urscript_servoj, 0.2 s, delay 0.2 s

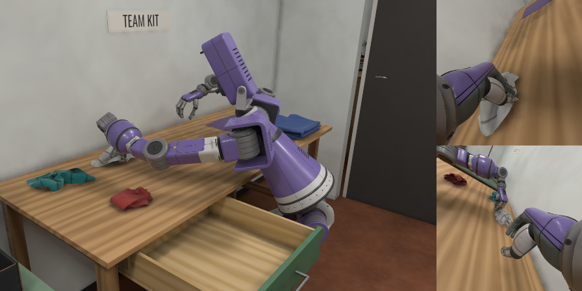R joints 136 95 -80 120 113 -57 -17, 454 -297 968, 20 17 -97, 72 64 26, 31, tips 15 24 124, 21 70 125, 4 70 125, -12 70 122. L joints 112 12 -53 50 89 -79 -51, 659 -6 846, 1 -7 -100, -14 99 -8, 0, tips 14 -39 125, 21 -53 126, 3 -52 126, -13 -47 122. Torso joints 264. Base. Camera -70 1446 1491, 19 -92 -35, -98 -21 3
servoj([2.3754, 1.6590, -1.3886, 2.1027, 1.9792, -1.0009, -0.2896]) # right
rq_move(172) # right
set_thumb([0.015, 0.024, 0.124]) # right
set_index([0.021, 0.070, 0.125]) # right
set_middle([0.004, 0.070, 0.125]) # right
set_ring([-0.012, 0.070, 0.122]) # right
servoj([1.9558, 0.2023, -0.9295, 0.8808, 1.5493, -1.3748, -0.8933]) # left
rq_move(255) # left
set_thumb([0.014, -0.039, 0.125]) # left
set_index([0.021, -0.053, 0.126]) # left
set_middle([0.003, -0.052, 0.126]) # left
set_ring([-0.013, -0.047, 0.122]) # left
set_torso([0.264])
set_base([0.000, 0.000, 0.0000])

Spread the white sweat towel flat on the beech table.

rq_move(171) # right
servoj([1.9753, 0.2351, -0.9038, 0.9668, 1.5469, -1.3877, -0.7888]) # left
rq_move(254) # left
set_thumb([0.019, -0.076, 0.106]) # left
set_index([0.019, -0.030, 0.115]) # left
set_middle([0.005, -0.041, 0.120]) # left
